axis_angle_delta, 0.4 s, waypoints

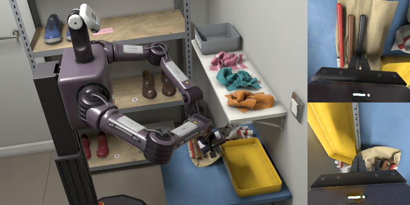R 574 -132 73, 42 28 -86, -90 0 -44, 2. L 520 -39 24, 14 -12 -98, 99 -3 14, 13. Base. Camera 240 -1318 1207, 4 82 -57, 99 -12 -9

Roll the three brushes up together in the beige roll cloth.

right position: 0.0 0.1 0.0; gripper: 0.0
left position: -0.1 0.0 0.0; rotation: 0.69 0.72 0.05 0.1; gripper: 2.3
base: 0.0 0.0 0.0
